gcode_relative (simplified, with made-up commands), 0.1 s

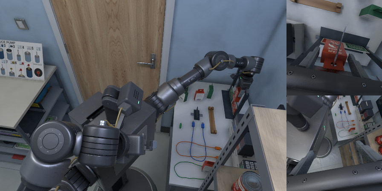R 237 -82 632, -9 54 -83, 84 49 23, 110. L 336 815 206, 1 0 -100, -52 85 0, 74. Base. Camera 446 -288 1160, -43 52 -74, 76 64 0

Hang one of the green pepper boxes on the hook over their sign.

T2 G91 G1 X-9.7 Y-4.6 Z16.8 A-0.2 B0.5 C1.2 S74.1
